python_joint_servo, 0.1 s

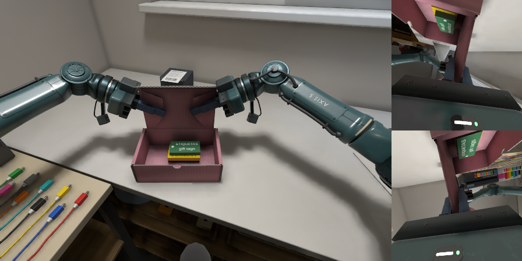R joints 69 31 -61 80 -60 60 -57, 538 2 142, -1 91 -41, -100 -1 0, 10. L joints 74 44 -71 81 135 -62 112, 537 91 138, 1 -90 -43, 100 1 0, 11. Torso joints 244. Base. Head 0 40. Camera 114 0 421, 77 0 -64, 0 -100 0
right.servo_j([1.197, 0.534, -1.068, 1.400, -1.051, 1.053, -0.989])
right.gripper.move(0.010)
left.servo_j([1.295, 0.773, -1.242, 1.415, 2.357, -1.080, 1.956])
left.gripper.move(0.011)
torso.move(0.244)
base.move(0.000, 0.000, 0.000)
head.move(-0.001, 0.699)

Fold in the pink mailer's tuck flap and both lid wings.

right.servo_j([1.181, 0.581, -1.048, 1.420, -1.033, 1.076, -1.012])
right.gripper.move(0.021)
left.servo_j([1.295, 0.775, -1.242, 1.419, 2.355, -1.075, 1.957])
left.gripper.move(0.000)
